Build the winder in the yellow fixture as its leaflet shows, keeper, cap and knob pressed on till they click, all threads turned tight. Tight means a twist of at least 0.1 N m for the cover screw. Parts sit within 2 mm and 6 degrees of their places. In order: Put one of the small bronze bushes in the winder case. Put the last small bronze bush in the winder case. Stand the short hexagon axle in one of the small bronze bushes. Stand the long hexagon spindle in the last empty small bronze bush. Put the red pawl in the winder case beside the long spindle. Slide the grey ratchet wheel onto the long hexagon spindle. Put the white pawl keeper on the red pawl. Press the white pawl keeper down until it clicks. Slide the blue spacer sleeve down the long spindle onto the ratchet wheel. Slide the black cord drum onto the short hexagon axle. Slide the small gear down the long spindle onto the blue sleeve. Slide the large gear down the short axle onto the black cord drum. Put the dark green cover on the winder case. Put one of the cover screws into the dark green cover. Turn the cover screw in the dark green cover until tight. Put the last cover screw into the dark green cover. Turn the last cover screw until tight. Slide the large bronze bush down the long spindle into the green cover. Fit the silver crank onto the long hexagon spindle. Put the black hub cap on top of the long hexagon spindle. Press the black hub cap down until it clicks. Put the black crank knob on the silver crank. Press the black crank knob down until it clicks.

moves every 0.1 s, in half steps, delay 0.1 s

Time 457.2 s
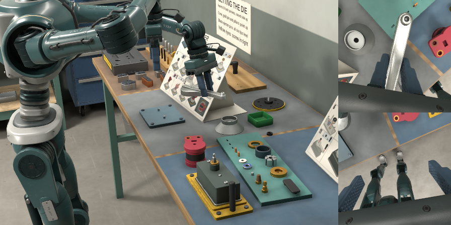C523 R481627653501600500511500401110e463584581 L521666676517597484431500427021e462608742

hold
L497500499
hold
L500500500
hold
L500500500
B500500499
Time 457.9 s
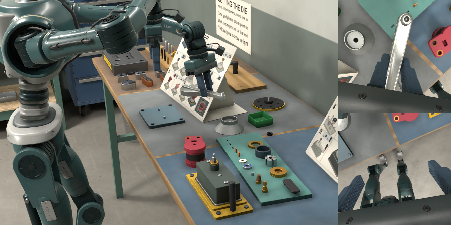C523 R481627653501600500511500401110e463584581 L521666676517597484431500427021e462608742

B503497492
B507492480
B512486465
B516481452
B520477442
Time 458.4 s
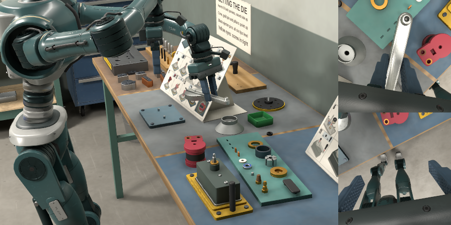C523 R483627642501600500503500400110e460584574 L524666662516597482426500433021e469608734

B522474434
B523471429
B524471428
B523472429
B522473433
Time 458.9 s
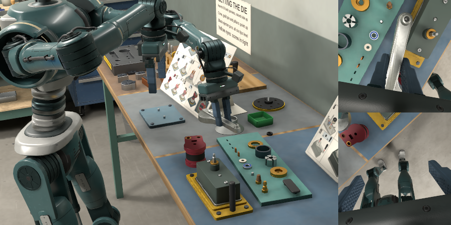C523 R483627598501600500475500403110e440584537 L529666605510597479410500456021e497608687

B519476440
B516481451
B512486463
B508491477
B503496490
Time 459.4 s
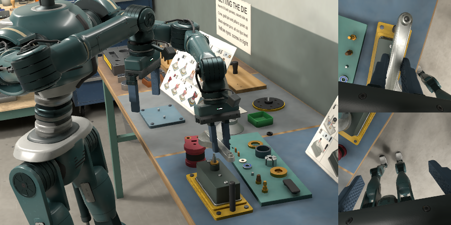C523 R477627572501600500459500409110e424584520 L523666571507597478404500472021e505608658

hold
hold
hold
hold
hold
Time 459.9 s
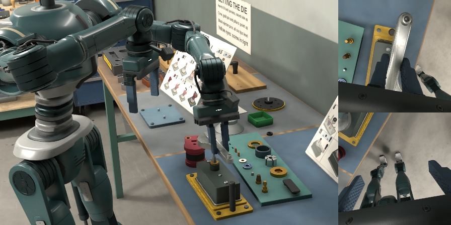C523 R477627572500600500459500409110e424584519 L523666571506597477404500473021e506608658

hold
hold
L504504507
L510510513
L512522516500498500500
L512532516
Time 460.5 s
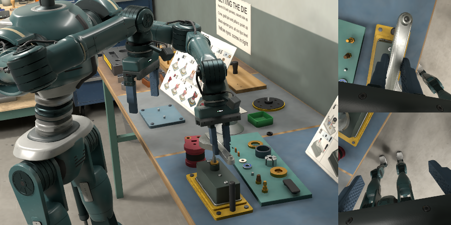C523 R477627572500600500459500409110e424584519 L524668573507597477404500472021e506609659

L506530510500498500500
L502522503
L500512500
hold
hold
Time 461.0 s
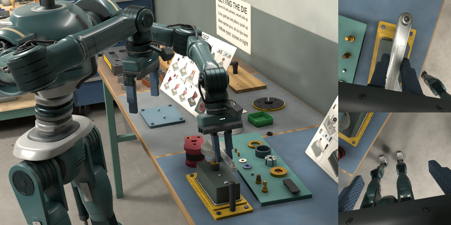C523 R477627572500600500459500409110e424584519 L525674575507597477404500471021e506612661

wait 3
L498498501
hold
hold
L500498500
hold
hold
L502502499499500498500
L502506499
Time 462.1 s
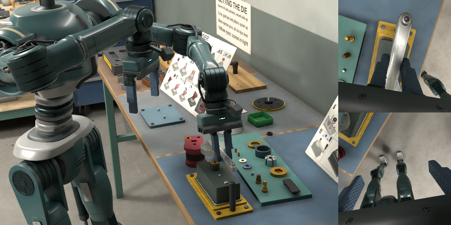C523 R477627572500600500459500409110e424584519 L525674575507597477404500471021e506612661

L502512499
L500516500
L500518500
L500518500
L500518500
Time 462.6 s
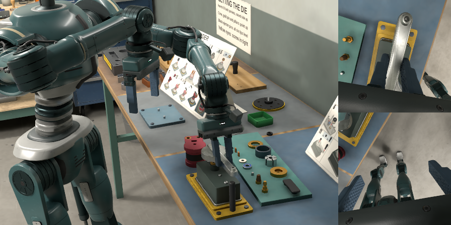C523 R477627572500600500459500409110e424584519 L525678575507597477404500471021e506614661

L500516500
L500510500
hold
hold
hold
L498508501
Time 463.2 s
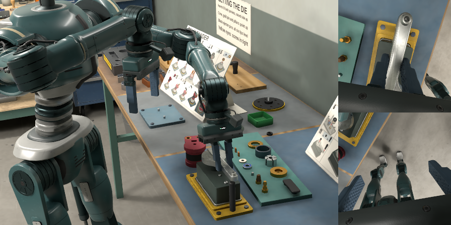C523 R477627572500600500459500409110e424584519 L525681575508597477404501471021e506615660

L500518500
L500514500
hold
hold
hold
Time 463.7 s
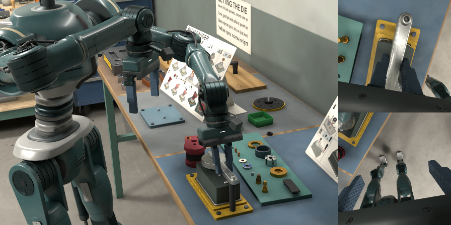C523 R477627572500600500459500409110e424584519 L525683575507597477404501471021e505617660

L500500500498500501514
hold
hold
hold
L500488500
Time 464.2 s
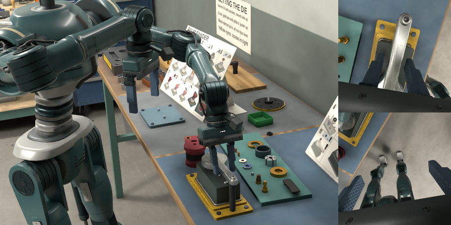C523 R476627572500600500459500409110e424584519 L525683575507597476404500471035e505617660

L500468500
L517452513499494498500
L545450534499486498500
L567460554497480499503
L579474565497476499500
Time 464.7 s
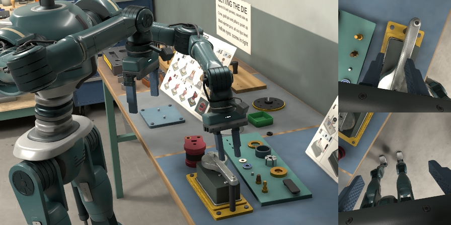C523 R476627572501600500459500409110e424584519 L534672581510596476407500463035e509611667

L580484572497476499500
L577488574497474499500
L574492577499474498500
L573494583499474498500
L569494585497472499500
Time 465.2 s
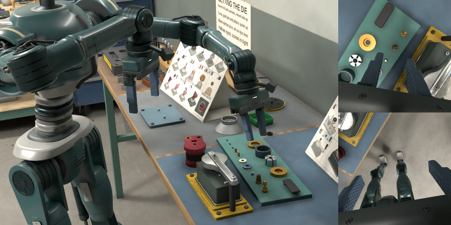C523 R476627572501600500459500409110e424584519 L555669602517596477419500441038e512610682

L566496587496470498500
L562498589498470497500
L557498592499472498500
L555496595499470498500
L551498597498468497500
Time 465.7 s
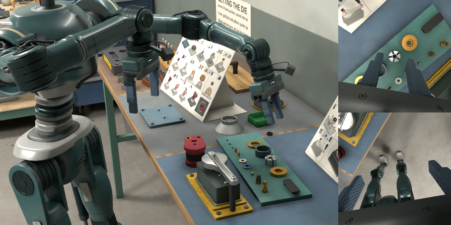C523 R476627572501600500459500409110e424584519 L570668624524595480436500423038e513609695

L548498599498470497500
L543498600498470497500
L539496600498468497500
L534496603500468496500
L530496605500468496500
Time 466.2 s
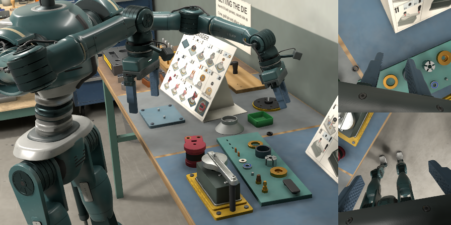C523 R477627572500600500459500409110e424584519 L583667655533594488465500406038e510608713

L526498605498468497500
L522498607499468498500
L519498609501468497500e480490546
L513498612500468496500e479488549
L508496611500470496500
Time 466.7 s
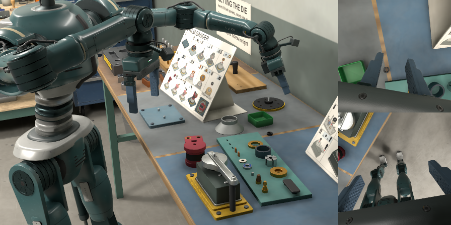C523 R477627572501600500459500409110e424583519 L588667682537593497492500400038e506607724

L504496608501470497500
L501498610501468497500
L496498610502468496500
L491498609502470496500
L486498609501470497500
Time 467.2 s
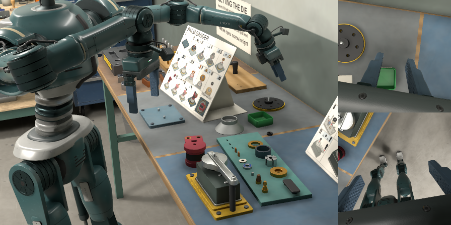C523 R477627572500600500459500409110e424583519 L588666712540591509521500402038e499606736

L484496608501470497500
L479496609502472496500
L474496607502472496500
L470498605501472497500
L466498605501474497500
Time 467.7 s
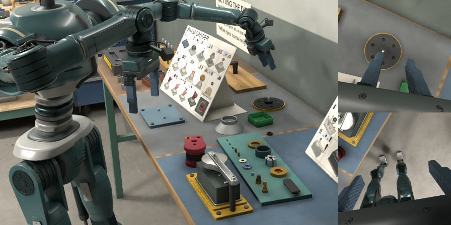C523 R476627572500600500459500409110e424583519 L582665742539590521547500412038e490605747

L463498604502474496500
L457496603503474498500
L456496597502476499500
L459498586502480499500
L464498569502484499500
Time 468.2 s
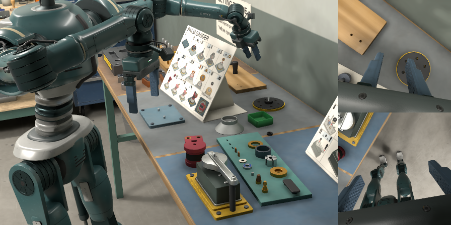C523 R476627572500600500459500409110e424583519 L571664769535589531566500425038e479603756

L472498548502488499500
L484500528
L493500511500498500500
hold
hold
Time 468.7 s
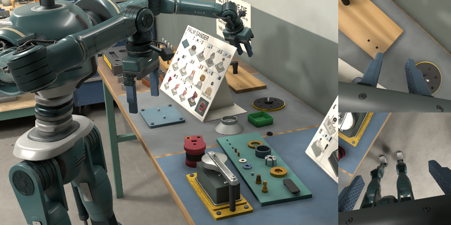C523 R476627572500600500459500409110e424583519 L566664778533588534572500430038e474602759

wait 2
B499501500
B497503499
B494507498
B491510498
B488514497
B485517496
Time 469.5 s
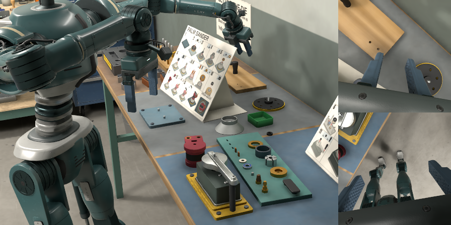C523 R475627575500600500458500409110e422583523 L566664781533588534571500430038e473602762

B483520495
B480523495
B478526494
B476529494
B474531493
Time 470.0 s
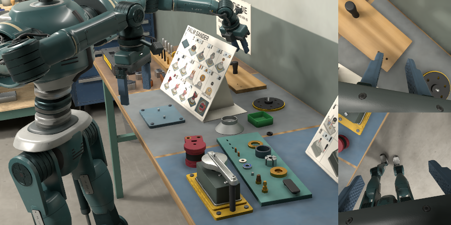C523 R470627588500600500457500410110e416583537 L564664792533588533570500428038e471602775

B472533493
B470535492
B469536492
B469537491
B468538491
